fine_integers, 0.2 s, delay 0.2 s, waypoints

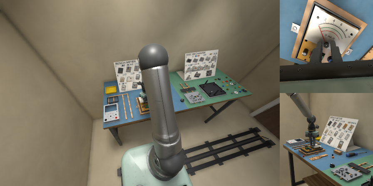R 488 -42 61, 0 -1 -100, 51 -86 0, 18. Base. Head -14 48. Camera 9 131 728, 64 -16 -75, -24 -97 0
48769,-4180,6059,30236,8362,-63,1842,0,0,0,-2451,8454

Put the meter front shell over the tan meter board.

48773,-4181,7560,30234,8361,-64,1842,6,36,0,-2446,8453
